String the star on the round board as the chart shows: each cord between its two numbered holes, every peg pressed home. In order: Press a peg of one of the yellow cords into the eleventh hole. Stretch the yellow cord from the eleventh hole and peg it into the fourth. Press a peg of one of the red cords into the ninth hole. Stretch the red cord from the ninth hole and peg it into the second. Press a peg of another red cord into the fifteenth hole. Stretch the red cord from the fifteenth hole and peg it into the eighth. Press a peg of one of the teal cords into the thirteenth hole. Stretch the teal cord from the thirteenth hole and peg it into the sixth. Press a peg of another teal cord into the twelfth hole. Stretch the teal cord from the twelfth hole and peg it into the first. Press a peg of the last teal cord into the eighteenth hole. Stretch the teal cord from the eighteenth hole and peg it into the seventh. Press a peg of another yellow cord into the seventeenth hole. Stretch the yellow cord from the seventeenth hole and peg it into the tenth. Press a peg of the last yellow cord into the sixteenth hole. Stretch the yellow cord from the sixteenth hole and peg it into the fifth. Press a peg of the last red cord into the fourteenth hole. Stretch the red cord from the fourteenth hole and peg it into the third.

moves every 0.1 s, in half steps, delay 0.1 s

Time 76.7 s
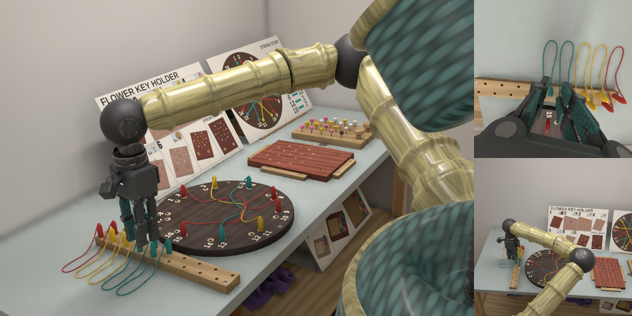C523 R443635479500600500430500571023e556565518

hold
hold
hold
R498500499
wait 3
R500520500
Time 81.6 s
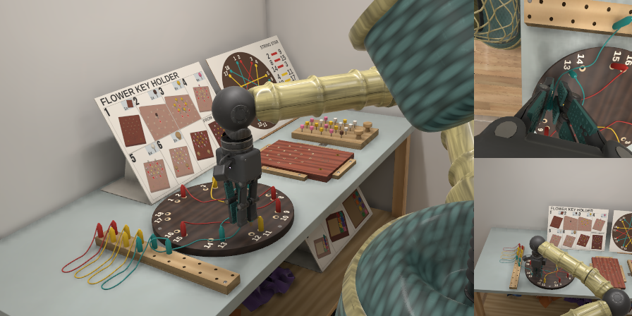C523 R493640496500600500430500571011e610583522

R500522500
R501520498e498516503
R499520497e498514503
R500520500
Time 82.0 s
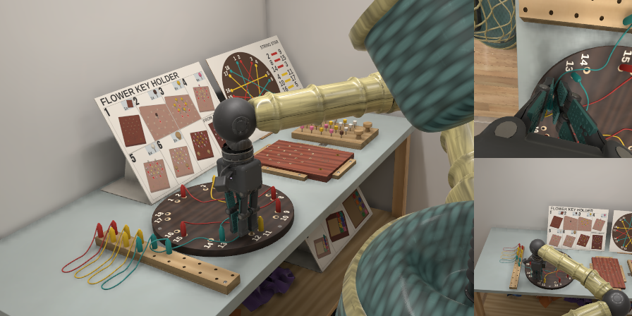C523 R493644495501600500430500571011e610585523

R500522500
R500520500
R500520500
hold
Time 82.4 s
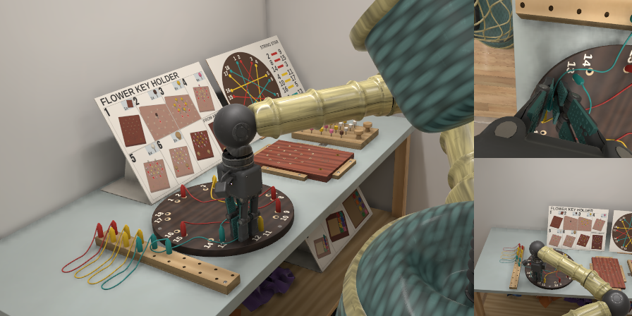C523 R493646495501600501430500571011e610585523

hold
R500506500
R500500500
hold
hold
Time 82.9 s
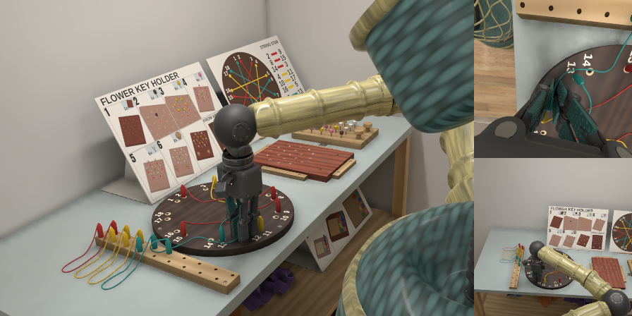C523 R493646495501600500430500571011e610586523

R500500500500500500512
hold
hold
R498498499
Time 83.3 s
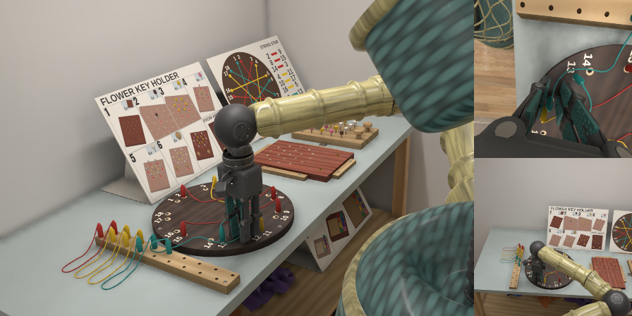C523 R493646496501600500430500571023e610586523

R498486499
R498468499
R493448496
R481434492
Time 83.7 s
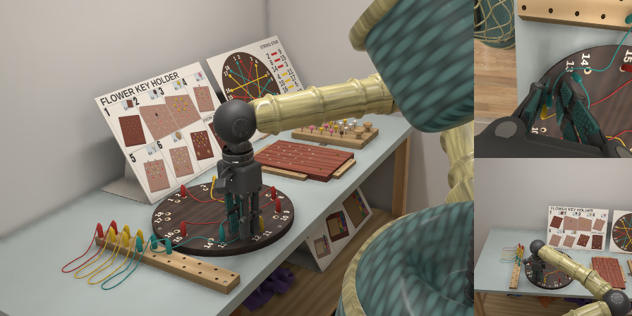C523 R493643496500600500430500571023e610584522

R457442485
R429468476e427460504
R414492471e407464505
R409506470e405466501
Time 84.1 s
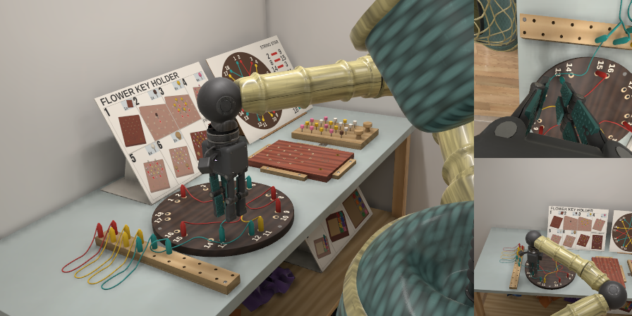C523 R482632492501600500430500571023e595574522

R410510468e406468497
R409512467e402476494
R416512470
R426510474
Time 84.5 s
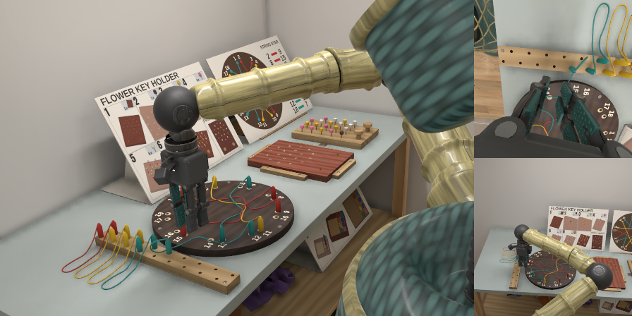C523 R462634485501600500430501571023e574568521

R441506480
R460504488
R478502493
R491500496
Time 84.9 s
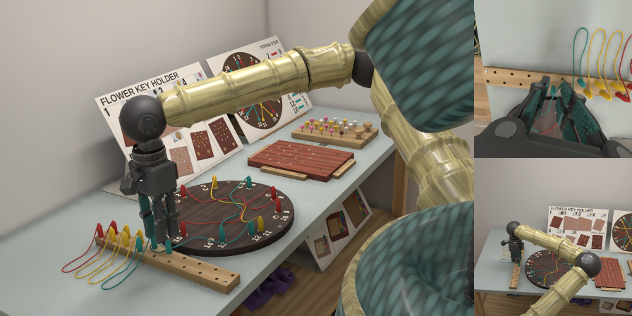C523 R451635481501600500430501571023e564566519

R497500498499500502500
hold
hold
hold
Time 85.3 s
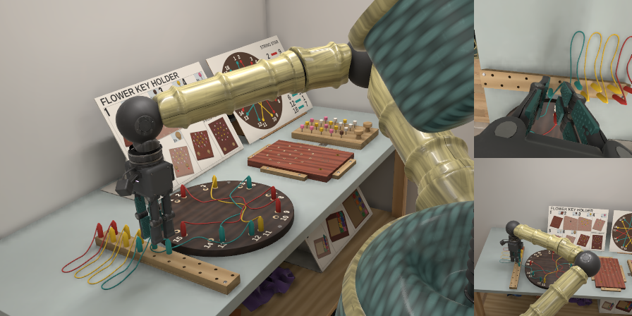C523 R450635481501600500430501571023e564566519

hold
hold
R501522498e498514506
R501542498502500501500e497522508
R500544500
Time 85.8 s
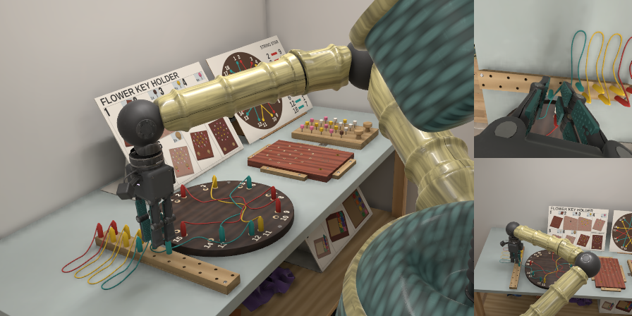C523 R451640481500600500430500571023e563568520

R500530500
R499518497
R499512497
R500506500
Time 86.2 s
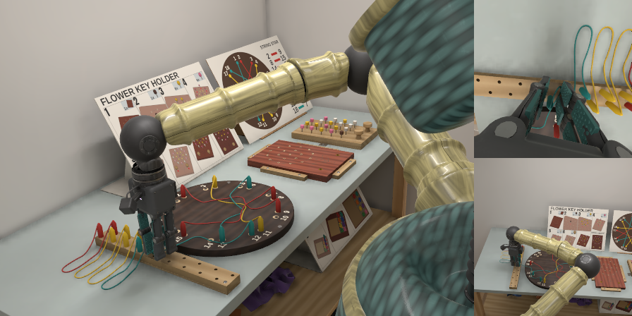C523 R450645481500600500430500571023e563570521

hold
R500498500500500500477
hold
hold
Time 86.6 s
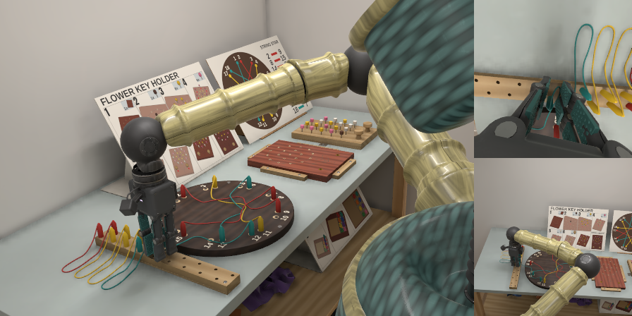C523 R450645481500600500430500571011e563570521

R499500497
hold
hold
hold
R500484500
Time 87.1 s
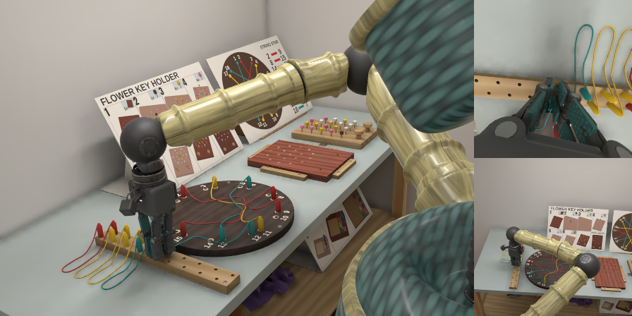C523 R450645481500600500430500571011e563570521

R500464500
R501440498e508484496
R499422497e507478493
R499408502e508468488
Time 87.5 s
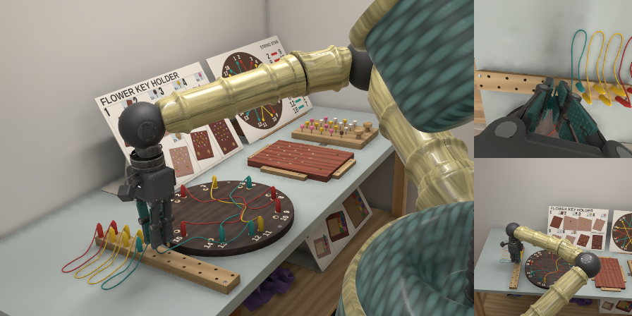C523 R451636481500600500430500571011e564567520

R499400504e507464486
R499398512e507466486
R499400523e507468486
R497410544e508476488
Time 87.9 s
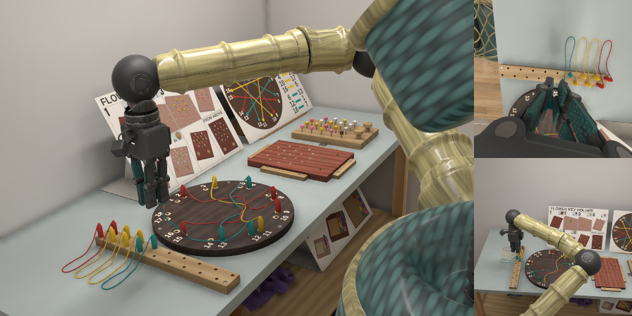C523 R450611484500600500430500571011e566559516

R496420560e507484493
R496440577
R497460590500500500500
R500482599
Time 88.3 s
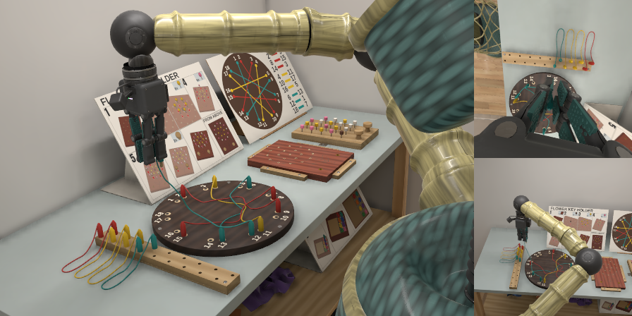C523 R450598500500600499430500571011e568557516

R505502603e509520511
R508524599e512530515
R507540597e507530514
R503554589e503532514
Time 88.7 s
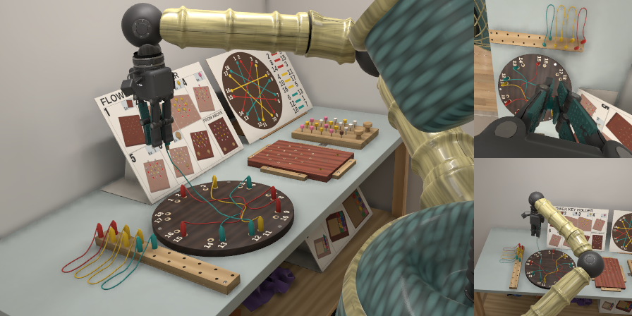C523 R451601522500600499430501571011e570562518

R498566578e500534514
R490580565e491536513
R486588553e487536513
R486590534e489534512
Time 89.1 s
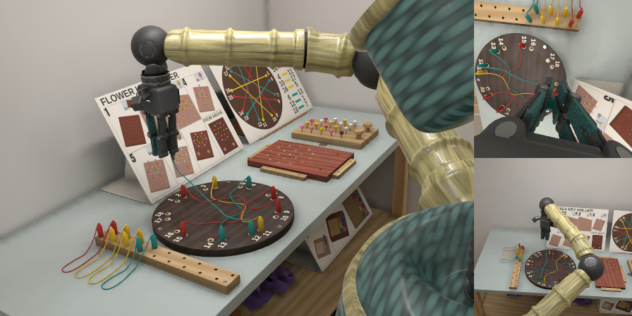C523 R449615536500600499430500571011e569567520

R491582520e492532512
R494562508
R497538501
R499518497
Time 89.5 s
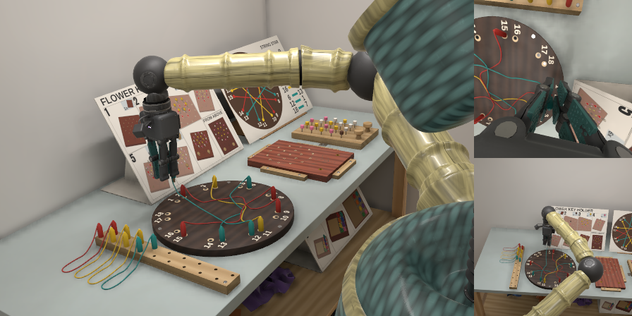C523 R448631540500600500430500571011e567574523

R501508498
hold
hold
hold
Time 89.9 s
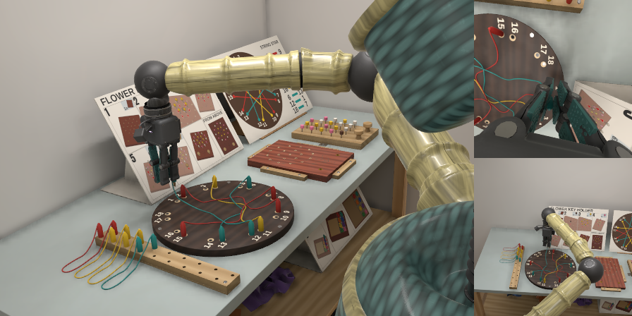C523 R448632540500600500430500571011e567575523

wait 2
R500514500
R501530503
R499540502
R500538500
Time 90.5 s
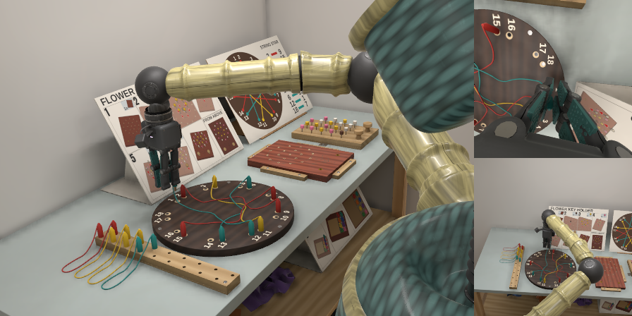C523 R448636541500600500430500571011e567576523

R499530497e499514504
R499522497e499514504
R500520500e498512503
R500518500
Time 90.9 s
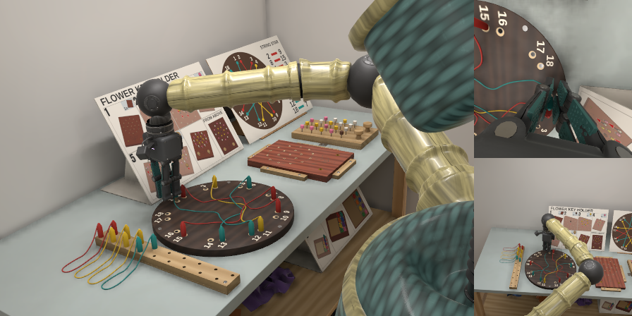C523 R448643540500600500430500571011e567579524

R500520500
R500524500
R500522500
R500522500
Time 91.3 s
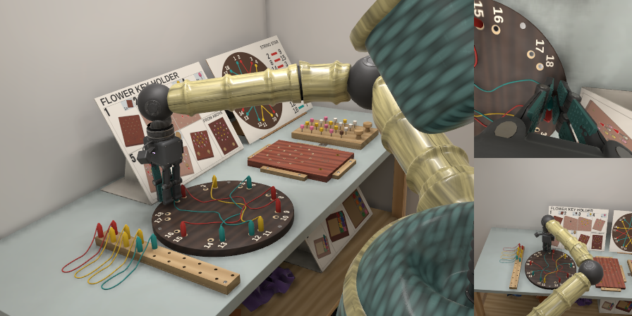C523 R448646540500600501430499571011e567580524

R500516500
R500514500
R500508500
R500502500
hold
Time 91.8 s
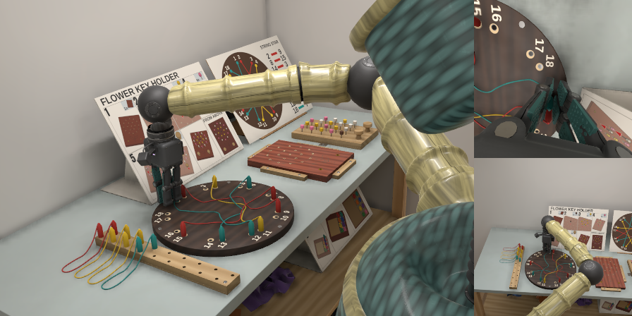C523 R448646540500600500430500571011e567579524

hold
R498502499500500500512
hold
hold
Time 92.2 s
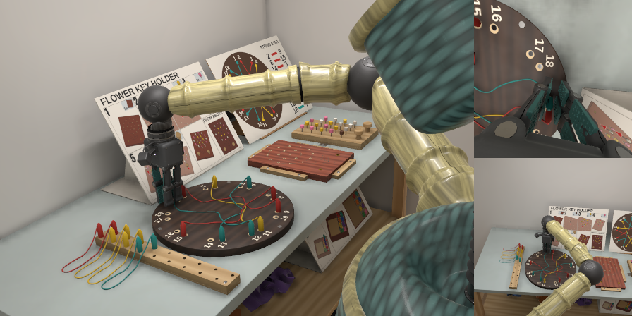C523 R448646540500600500430500571023e567580524

hold
R501486498
R501466498
R497446491e498484496
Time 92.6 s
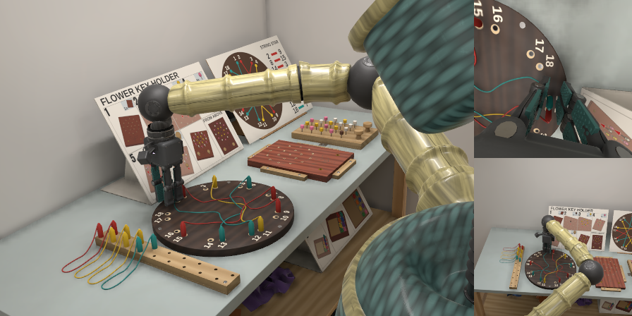C523 R448644540500600500430500571023e567579524

R494432477e494478494
R488442453e491476492
R482466427e487478491
R477490409e481482492
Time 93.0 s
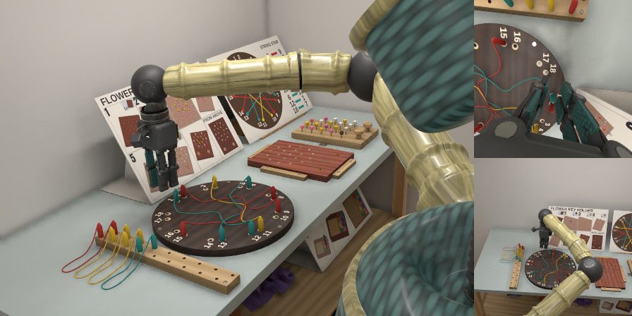C523 R446632531499600500430499571023e566573522

R476502407e476486493
R477508405e476490493
R477508405e471490493
R476508404e468488490
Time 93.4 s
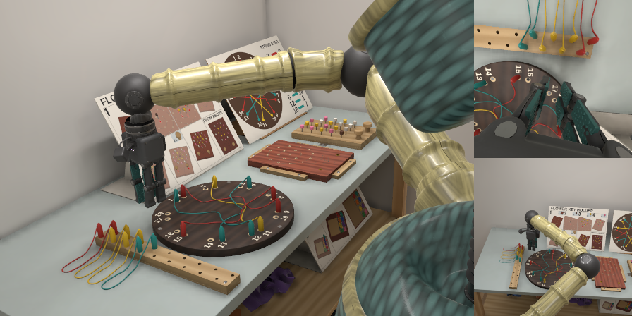C523 R441633510500600500430500571023e561571521

R476508404e463488490
R478508411e465488488
R481506422e467486488
R484506438e472492491
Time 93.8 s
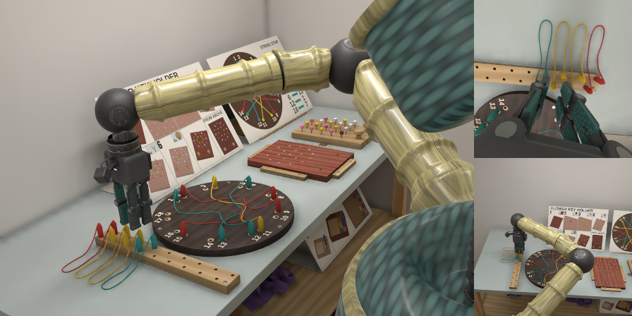C523 R436635491500600500430500571023e553567518

R490504457e480496494
R495502475e488500497
R498500489
R498500496500500500500
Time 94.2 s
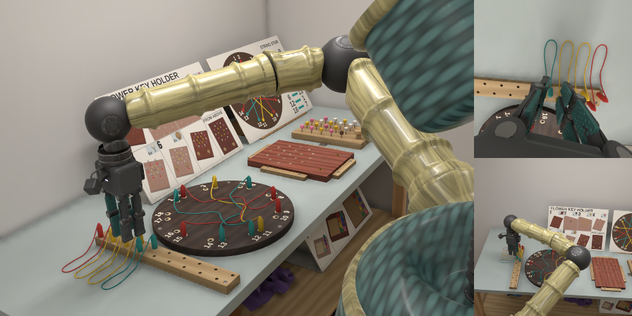C523 R435635484500600500430500571023e550567517

hold
hold
hold
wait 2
R502520501
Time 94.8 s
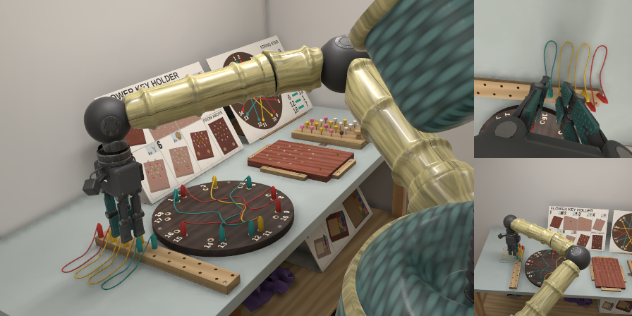C523 R434636484500600500430500571023e550567517

R502540501
R502542501
R500532500e497516505
R499518497e497514505
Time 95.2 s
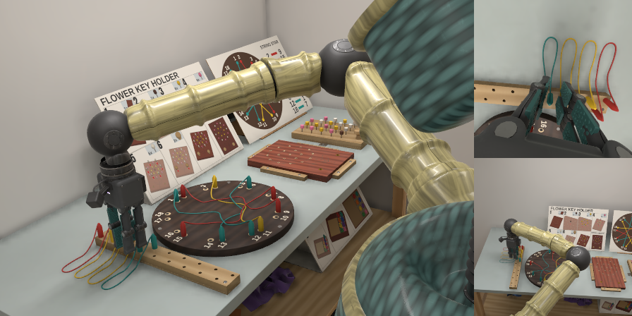C523 R435644485500600500430500571023e549570518

R499510497
R500506500
hold
hold
